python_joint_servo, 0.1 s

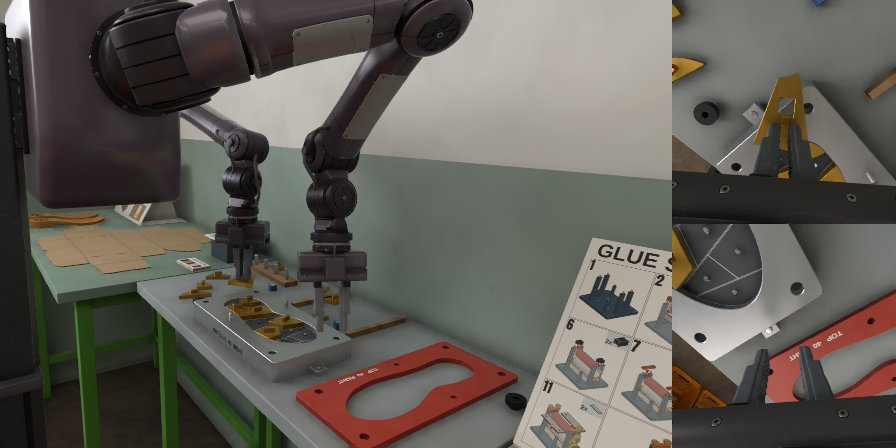R joints 110 28 -136 121 -59 1 114, 348 -180 86, -8 -15 -99, 88 -48 0, 28. L joints 93 44 -117 121 -67 -11 26, 364 165 80, 1 0 -100, 67 -74 0, 7. Torso joints 824. Base. Camera -118 -775 399, 61 77 -19, 79 -61 3
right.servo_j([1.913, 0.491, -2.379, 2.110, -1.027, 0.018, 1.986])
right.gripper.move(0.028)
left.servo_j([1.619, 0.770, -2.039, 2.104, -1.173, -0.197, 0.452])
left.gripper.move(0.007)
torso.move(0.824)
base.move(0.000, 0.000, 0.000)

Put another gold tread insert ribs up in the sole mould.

right.servo_j([1.959, 0.769, -2.425, 2.145, -0.991, -0.049, 1.766])
left.servo_j([1.617, 0.597, -2.013, 2.122, -1.192, -0.191, 0.394])
left.gripper.move(0.000)
torso.move(0.822)
